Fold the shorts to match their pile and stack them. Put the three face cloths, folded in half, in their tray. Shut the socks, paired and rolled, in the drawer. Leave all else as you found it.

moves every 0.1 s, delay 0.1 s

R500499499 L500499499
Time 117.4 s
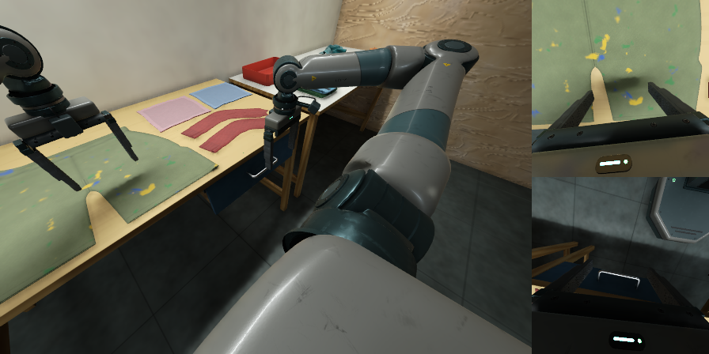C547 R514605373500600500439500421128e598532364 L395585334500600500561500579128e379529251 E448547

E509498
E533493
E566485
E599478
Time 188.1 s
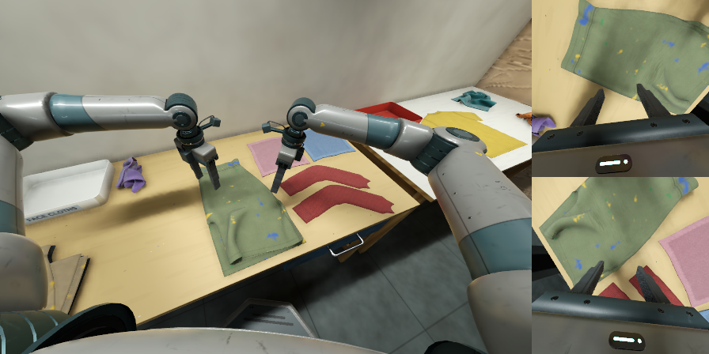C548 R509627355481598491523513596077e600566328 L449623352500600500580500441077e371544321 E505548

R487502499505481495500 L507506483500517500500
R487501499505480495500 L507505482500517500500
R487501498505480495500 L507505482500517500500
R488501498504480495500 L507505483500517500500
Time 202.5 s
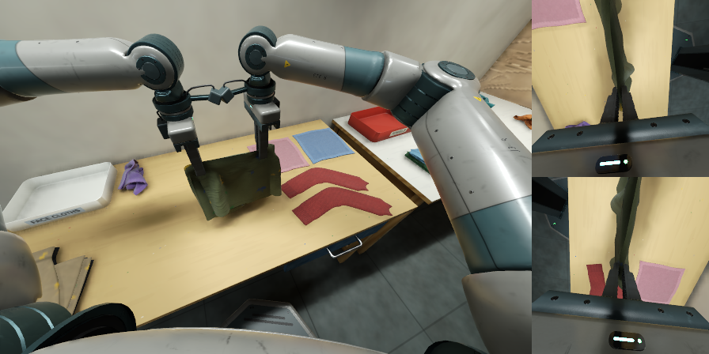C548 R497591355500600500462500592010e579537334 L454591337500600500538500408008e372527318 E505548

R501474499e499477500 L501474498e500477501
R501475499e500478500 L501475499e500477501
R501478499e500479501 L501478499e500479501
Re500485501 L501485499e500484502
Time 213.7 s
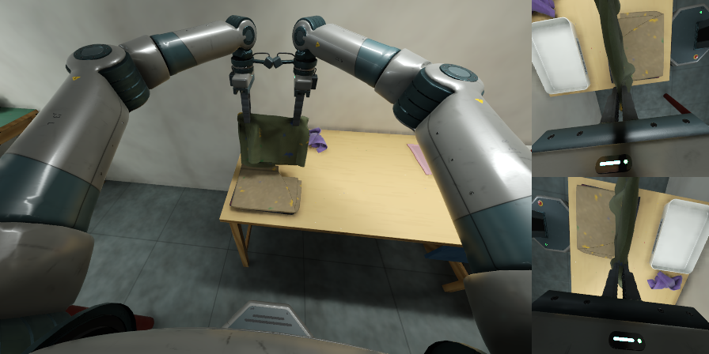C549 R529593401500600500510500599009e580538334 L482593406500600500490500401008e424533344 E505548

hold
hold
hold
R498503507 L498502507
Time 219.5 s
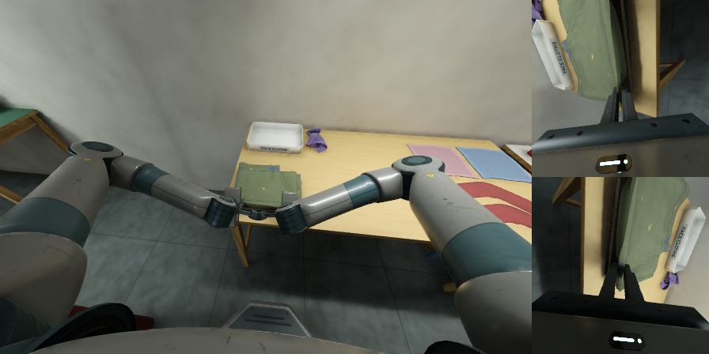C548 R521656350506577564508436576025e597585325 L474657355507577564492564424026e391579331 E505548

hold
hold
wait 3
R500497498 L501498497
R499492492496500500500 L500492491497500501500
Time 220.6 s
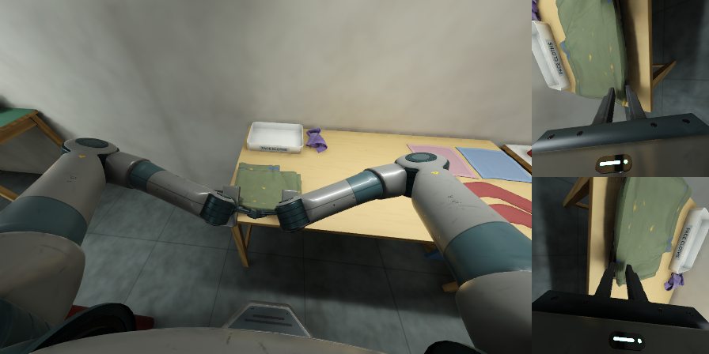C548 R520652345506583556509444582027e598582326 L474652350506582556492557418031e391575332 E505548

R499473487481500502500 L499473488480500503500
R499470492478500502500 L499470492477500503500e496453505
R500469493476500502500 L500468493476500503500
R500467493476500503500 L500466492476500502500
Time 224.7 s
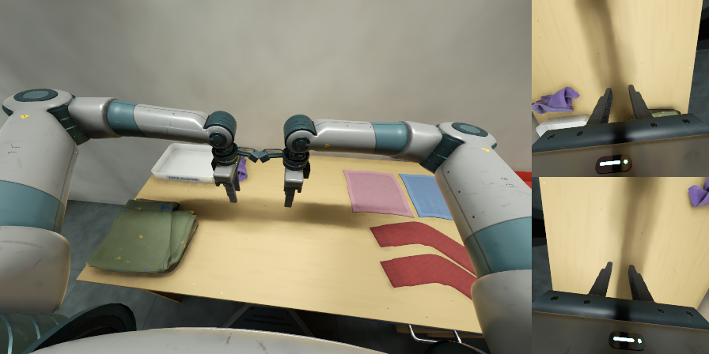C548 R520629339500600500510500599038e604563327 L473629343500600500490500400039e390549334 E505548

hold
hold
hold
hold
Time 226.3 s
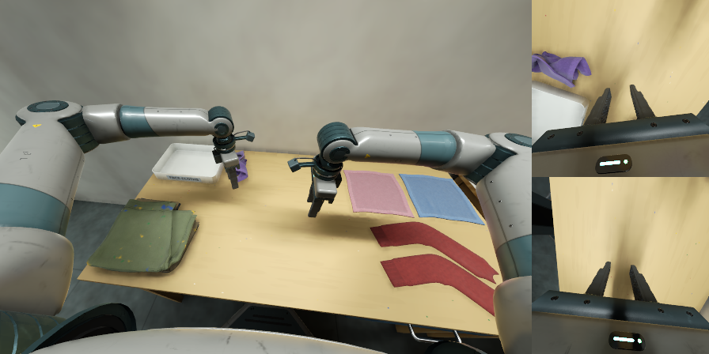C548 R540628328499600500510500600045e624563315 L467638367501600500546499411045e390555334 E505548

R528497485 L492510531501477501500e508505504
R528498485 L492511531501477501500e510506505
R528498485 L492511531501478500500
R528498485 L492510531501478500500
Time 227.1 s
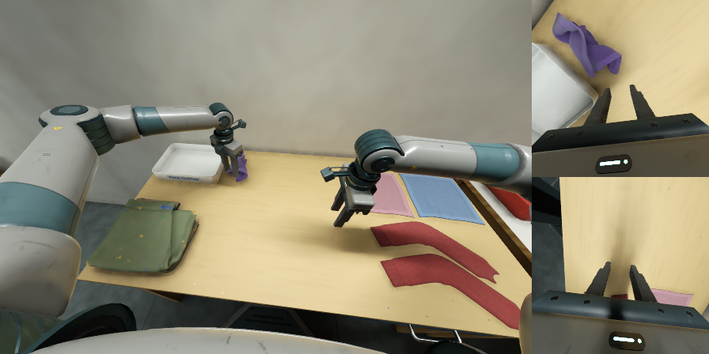C548 R557627320499600500510500600045e639562301 L462644386500600500580500440045e394558337 E505548

hold
hold
hold
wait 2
R499499499
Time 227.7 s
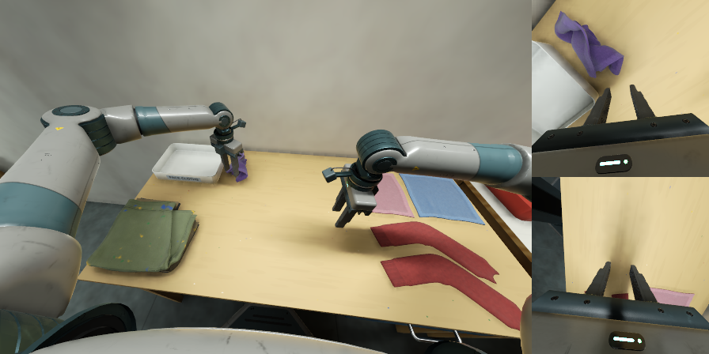C548 R557627320500600500510500600045e640562301 L462644386500600500580500441045e395559337 E505548

hold
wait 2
L504507503501497500500
L508515508501494500500
L512522512500492500500
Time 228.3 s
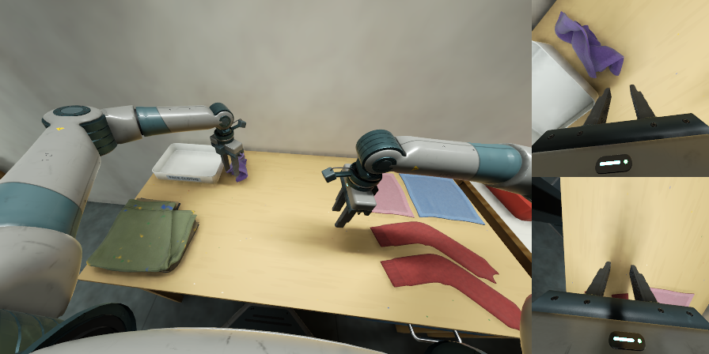C548 R557626320500600500510500600045e639562302 L463646387500600500582500443045e396560337 E505548

L513524514500491500500
L513524514500491500500
L512525513501492500500
L508525509501494500500
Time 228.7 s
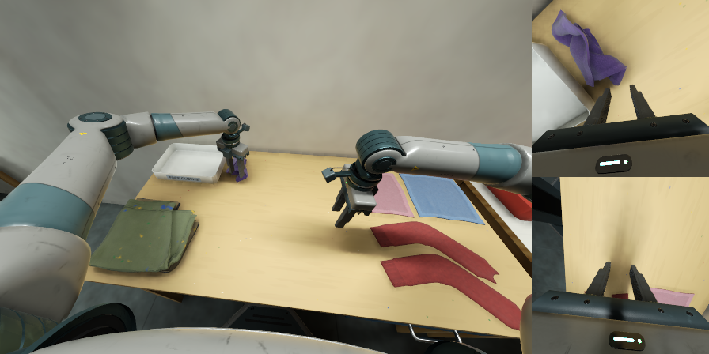C548 R557627320500600500510500600045e639562301 L467654392500600500587500451045e404565340 E505548

L504525504
L501525501e510513501
L500524499
L499517499
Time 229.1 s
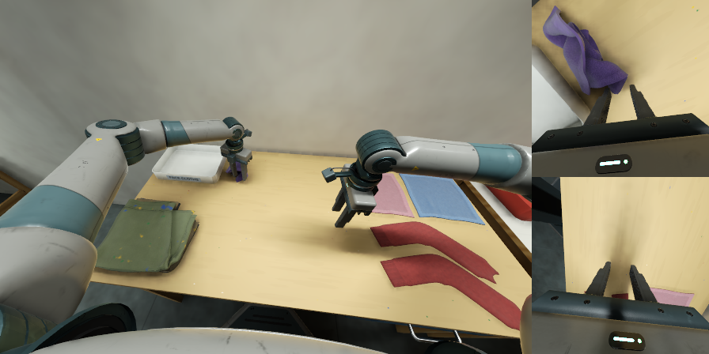C548 R557627320500600500510500600045e639562301 L469663393500600500589500454045e407570340 E505548

hold
hold
hold
hold
R499499499 L500500499
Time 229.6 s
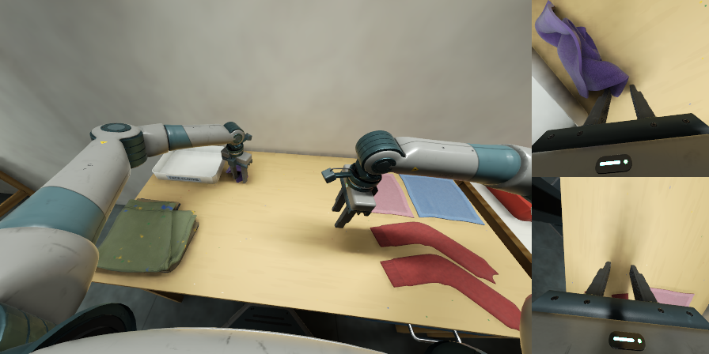C548 R557627320500600500510500600045e639562301 L468666393500600500589500454045e407571340 E505548

L500501499
L500502499
L500502499
L500502499
L499502499
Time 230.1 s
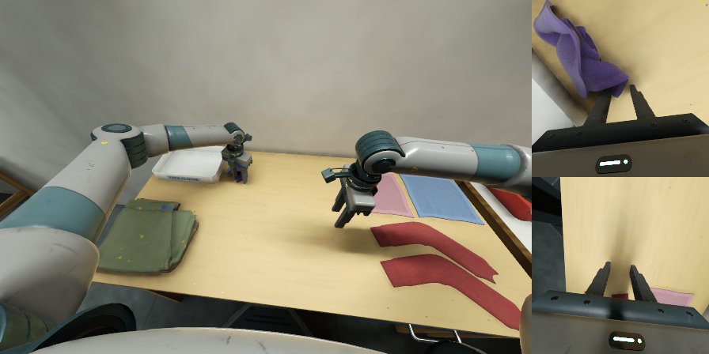C548 R557627320500600500510500600045e639562301 L469667393500600500589500454045e407572340 E505548

L499503499
L499503499
L500503499500500500495
L500503499
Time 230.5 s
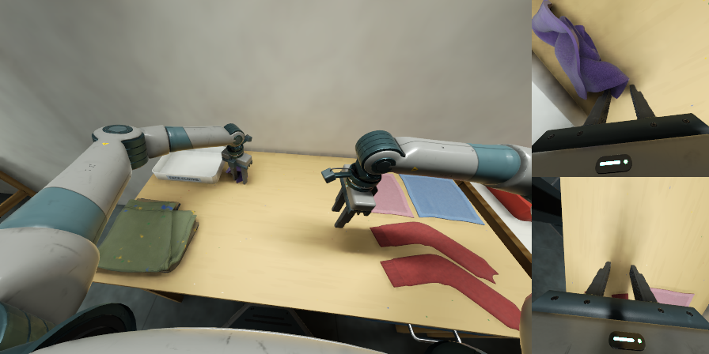C548 R557627320500600500510500600045e639562302 L468668393500600500589500454044e408573340 E505548

hold
hold
L500502499500500500493
hold
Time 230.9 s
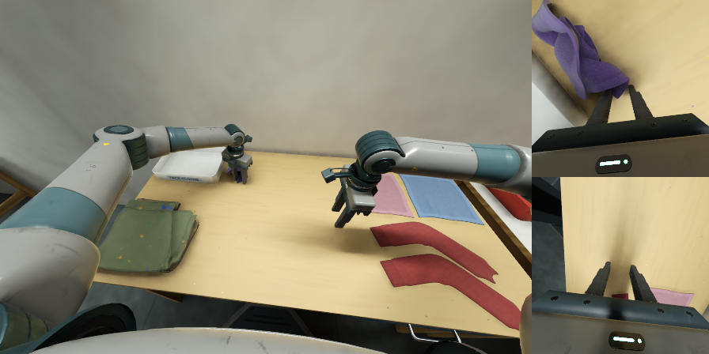C548 R557627320500600500510500600045e639562302 L468668394499600501589501454033e408573340 E505548

L500501498
hold
L500502498499500499490
L500502498499500499490
L500502498499500499503
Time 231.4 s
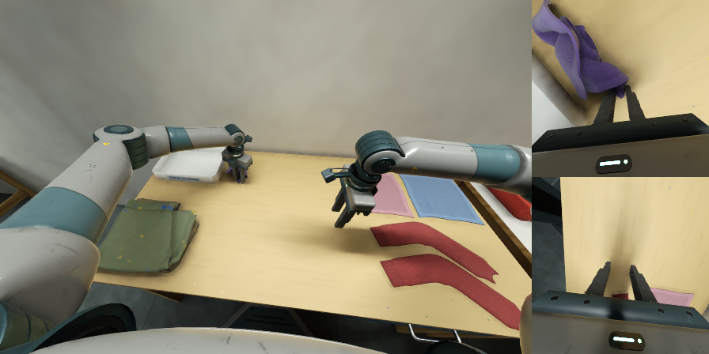C548 R557627320500600500510500600045e639562302 L468668394499600501589501454023e408573340 E505548

L500501498
L500501499500500500490
L500502499500500500490
hold
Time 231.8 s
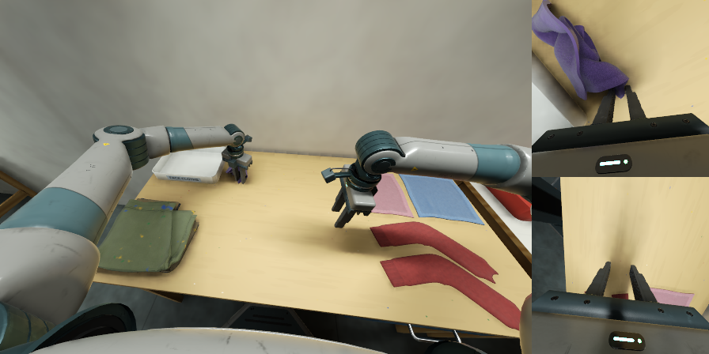C548 R557627320500600500510500600045e639562302 L468668394500600501589501454016e408573340 E505548

L500502498500500500503
L500502498500500500496
hold
L499501499
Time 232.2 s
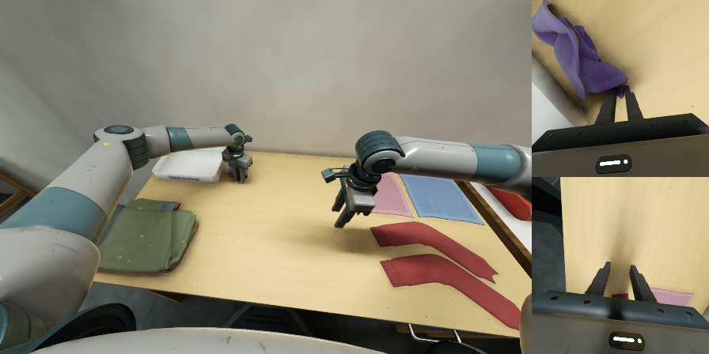C548 R556627320500600500510500600045e639562302 L468668394499600501589501454013e408573340 E505548

hold
L500502498499500499495
hold
L500501498
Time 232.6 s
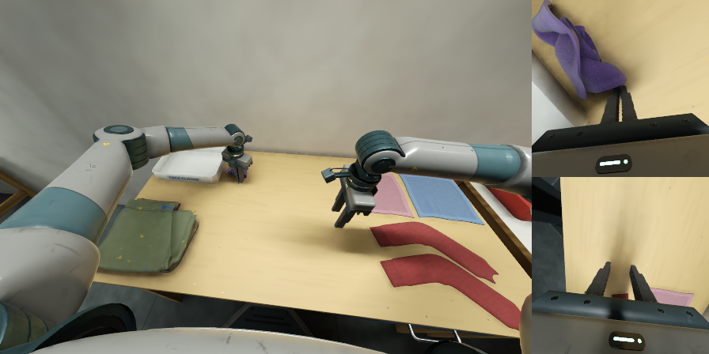C548 R557627320500600500510500600045e639562302 L468668394500600501589501454007e408573340 E505548

hold
hold
L500502498500500500500
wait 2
L500501498
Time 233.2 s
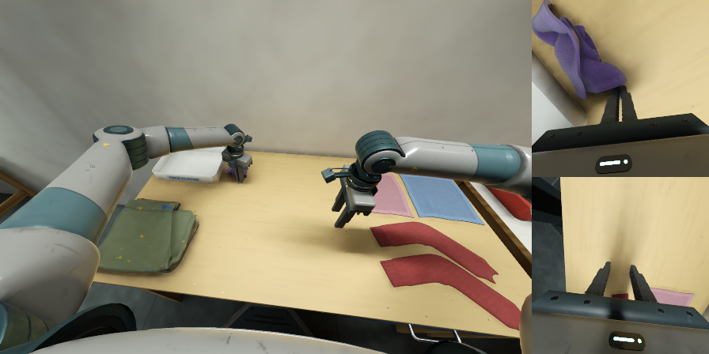C548 R557627320500600500510500600045e639562302 L468668394500600501589501454007e408573340 E505548

hold
hold
L500502498
hold
hold
L500501498
hold
hold
L500502498
hold
hold
L500501498
hold
hold
L500502498
hold
hold
L500501498
hold
L500502498
hold
hold
L500501498
hold
hold
L500502498
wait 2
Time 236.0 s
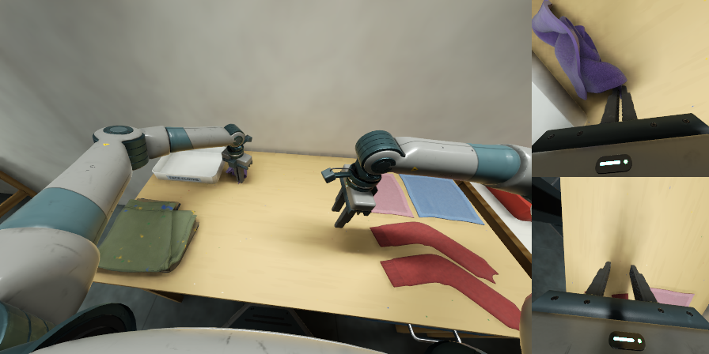C548 R557627320500600500510500600045e639562302 L468668394500600501589501454007e408573340 E505548

L500501498
hold
hold
L500502498
hold
hold
L500501498
hold
hold
L500502498
hold
hold
L500501498
hold
hold
L500502498
hold
hold
L500501498
hold
hold
L500502498
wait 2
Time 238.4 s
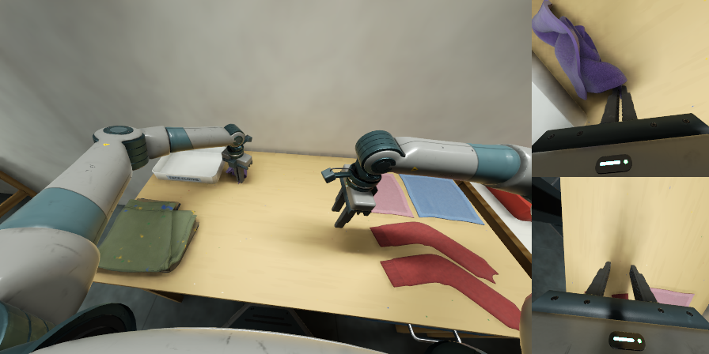C548 R557627320500600500510500600045e639562302 L468668394500600501589501454007e408573340 E505548

hold
L504486496
L509471493
L513457491499500499500
L514452490
L514453489
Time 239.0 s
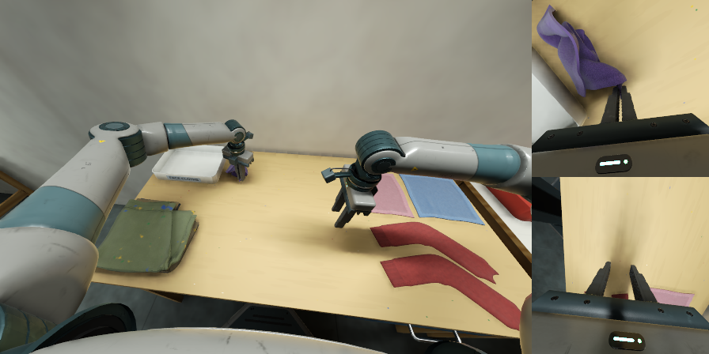C548 R557627320500600500510500600045e639562301 L471659392500600500589500454006e407568340 E505548

L514456487499500500500e503476504
L514457486
L514458485
L514458484
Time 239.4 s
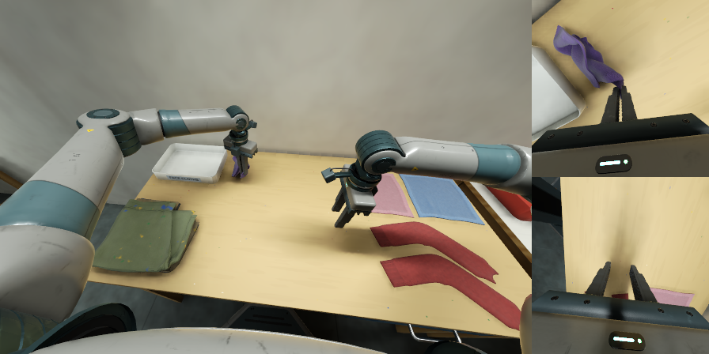C548 R557627320500600500510500600045e639562301 L476644388500600500589500454006e407560341 E505548

L514459485
L514459485
Re500502500 L514459485e507478503
Re499498501 L515459485e509477503
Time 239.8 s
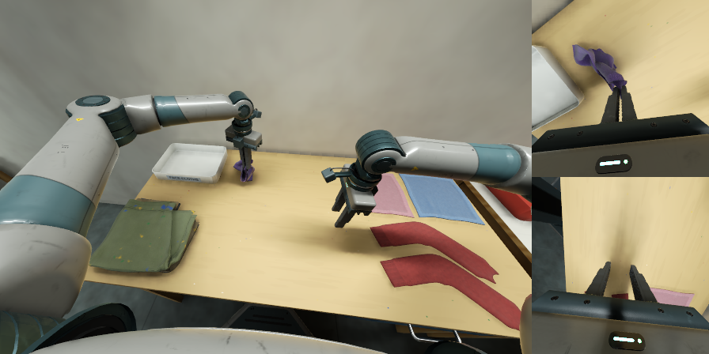C548 R557627320500600500510500600045e639562302 L481631383500600500589500454006e407553342 E505548

L514459484e508477502
L514459484e509479502
L513459484e508478501
L512457483
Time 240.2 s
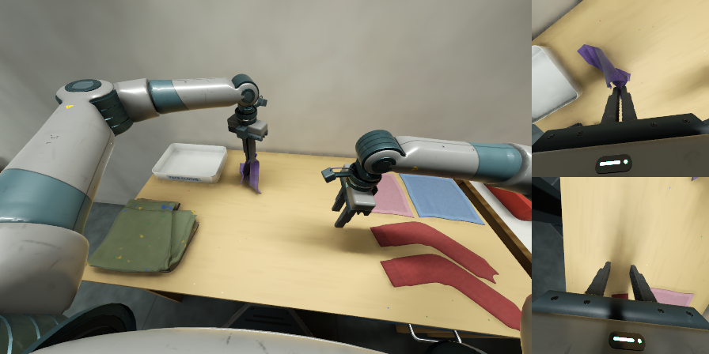C548 R556627320500600500510500600045e639561302 L486617379500600500589500454006e409545342 E505548

L510456480
L509454479
L508454478
L508454478
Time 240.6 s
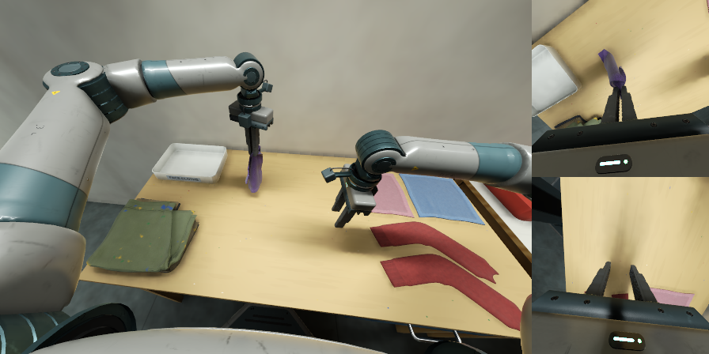C548 R556627320500600500510500600045e639561302 L490603373500600500589500454006e410536341 E505548

L507454477
L508454477e506472496
L507454477
L508454478
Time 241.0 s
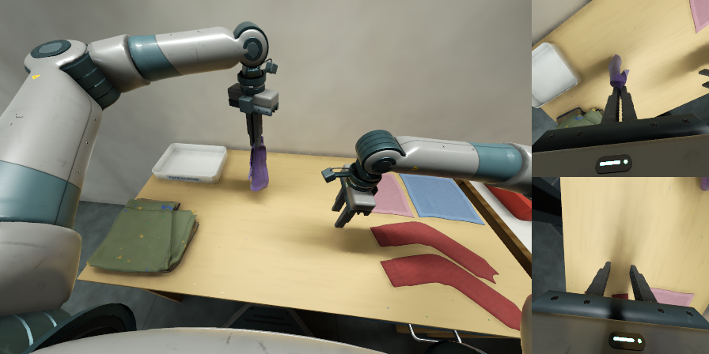C548 R557627320500600500510500600045e639561302 L492588366500600500589500454006e412527340 E505548

L507456479
L505469485
L502483491
hold
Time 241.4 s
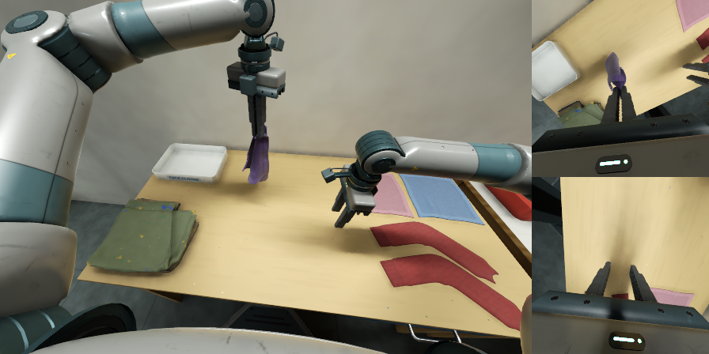C548 R556627320500600500510500600045e639561302 L495575360500600500589500454006e413521339 E505548

hold
hold
hold
hold
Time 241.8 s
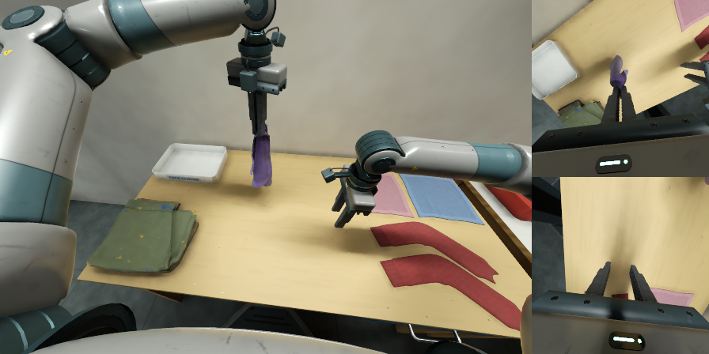C548 R556627320500600500510500600045e639561302 L495575359500600499589499454006e413521339 E505548

hold
L498499499
hold
hold
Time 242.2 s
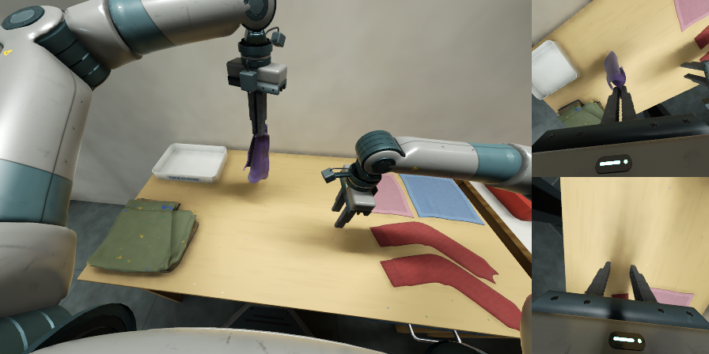C548 R556627320500600500510500600045e639561302 L495575359500600499589499454006e413521339 E505548

hold
hold
hold
hold
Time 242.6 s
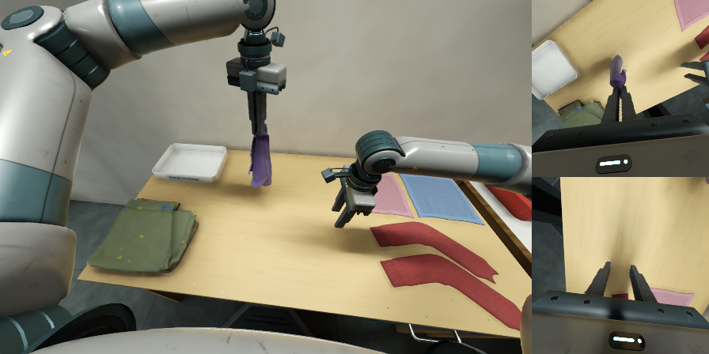C548 R556627320500600500510500600045e639561302 L495575359500600499589499454006e413521339 E505548

hold
hold
hold
hold
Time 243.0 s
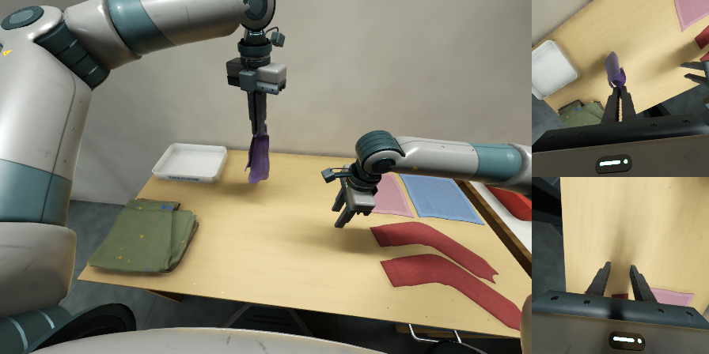C548 R556627320500600500510500600045e639561302 L495575360500600499589499454006e413521339 E505548

hold
hold
hold
hold
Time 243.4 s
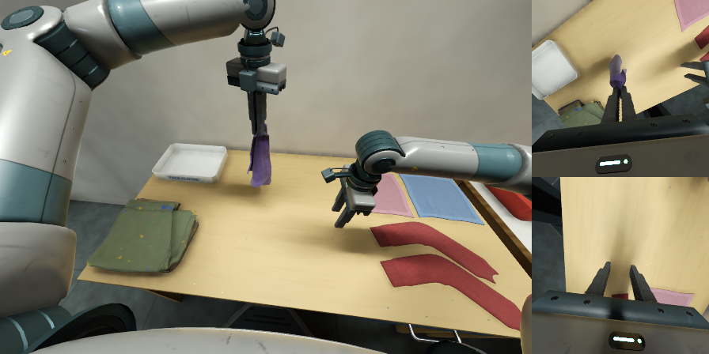C548 R556627320500600500510500600045e639561302 L495575360500600499589499454006e413521339 E505548

hold
hold
hold
hold
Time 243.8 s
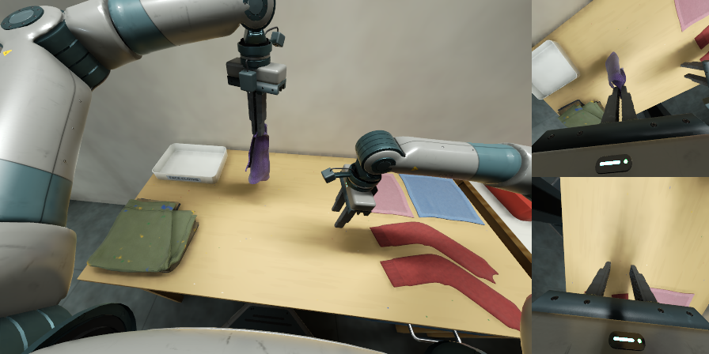C548 R556627320500600500510500600045e639561302 L495575360500600499589499454006e413521339 E505548

hold
hold
hold
hold
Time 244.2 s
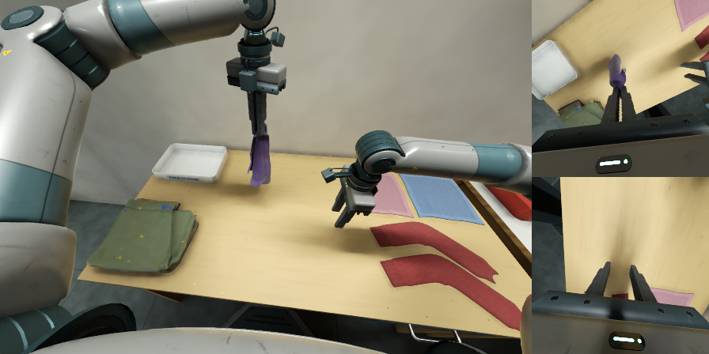C548 R556627320500600500510500600045e639561302 L495575360500600499589499454006e413521339 E505548

hold
hold
hold
hold
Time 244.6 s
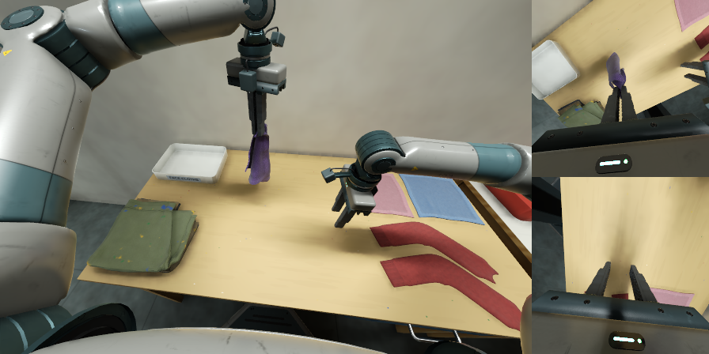C548 R556627320500600500510500600045e639561302 L495575360500600499589499454006e413521339 E505548

hold
hold
hold
hold
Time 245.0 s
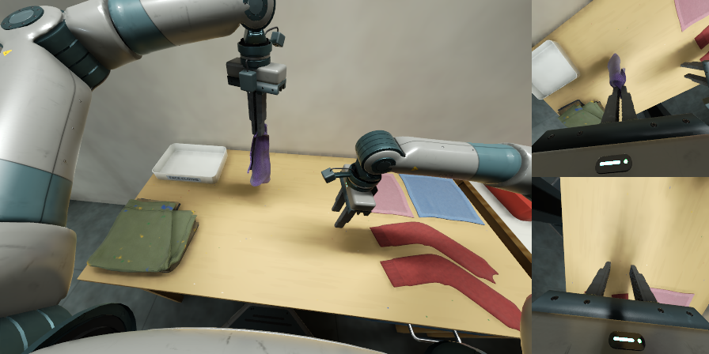C548 R556627320500600500510500600045e639561302 L495575360500600499589499454006e413521339 E505548

hold
hold
hold
hold
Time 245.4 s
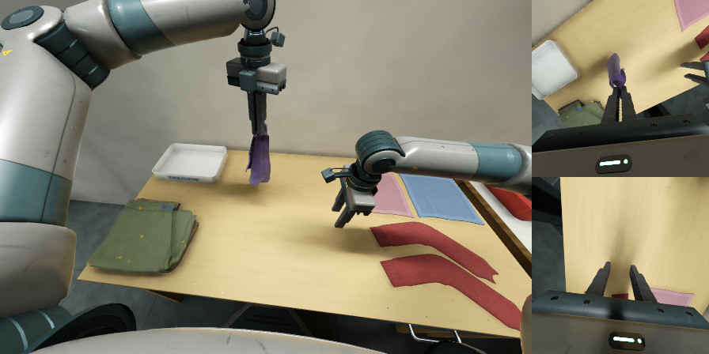C548 R556627320500600500510500600045e639561302 L495575360500600499589499454006e413521339 E505548

hold
hold
hold
hold
